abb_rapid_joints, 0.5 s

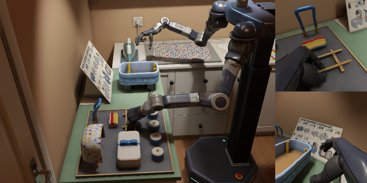R joints 75 49 -57 85 91 -62 -19, 548 -327 221, 27 55 -79, 91 13 40, 79, tips 15 0 125, 24 94 126, 6 94 125, -10 40 67, -22 39 60. L joints 46 45 -54 59 64 -53 -2, 626 259 34, 0 -47 -88, -100 -1 0, 0, tips 15 -35 124, 16 -56 126, 6 -44 73, -10 -40 65, -21 -39 59. Torso joints 618. Base. Camera 603 1476 973, 0 -85 -53, -100 2 -3
T_ROB_R: MoveAbsJ [75.5,48.9,-57.5,85.5,91.1,-62.2,-19.0], vmax, fine, tool0;
T_ROB_R: g_MoveTo 79.4;
T_ROB_R: Set_thumb [15.1,-0.4,124.8];
T_ROB_R: Set_index [23.8,94.0,125.6];
T_ROB_R: Set_middle [6.0,94.0,125.4];
T_ROB_R: Set_ring [-10.0,40.2,66.6];
T_ROB_R: Set_little [-21.6,39.2,60.1];
T_ROB_L: MoveAbsJ [46.1,45.0,-54.0,58.8,64.1,-53.4,-2.3], vmax, fine, tool0;
T_ROB_L: g_MoveTo 0.0;
T_ROB_L: Set_thumb [14.9,-35.1,124.1];
T_ROB_L: Set_index [16.1,-55.5,125.6];
T_ROB_L: Set_middle [6.4,-43.9,72.6];
T_ROB_L: Set_ring [-9.6,-39.9,65.0];
T_ROB_L: Set_little [-20.9,-39.1,58.5];
Set_torso [618.4];
Set_base [0.0,0.0,0.0];

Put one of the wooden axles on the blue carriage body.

T_ROB_R: MoveAbsJ [75.4,49.0,-57.4,85.5,91.1,-62.2,-18.9], vmax, fine, tool0;
T_ROB_R: g_MoveTo 79.8;
T_ROB_R: Set_thumb [15.2,-0.7,124.8];
T_ROB_R: Set_index [23.9,93.8,125.6];
T_ROB_R: Set_middle [6.0,94.1,125.3];
T_ROB_R: Set_ring [-10.0,40.2,66.7];
T_ROB_R: Set_little [-20.9,39.5,59.5];
T_ROB_L: MoveAbsJ [50.7,38.2,-59.2,78.2,52.2,-57.8,13.2], vmax, fine, tool0;
T_ROB_L: Set_thumb [14.9,-36.7,123.6];
T_ROB_L: Set_index [15.9,-54.0,125.1];
T_ROB_L: Set_middle [6.4,-43.8,72.4];
T_ROB_L: Set_ring [-9.6,-40.9,64.0];
T_ROB_L: Set_little [-20.6,-39.2,58.4];
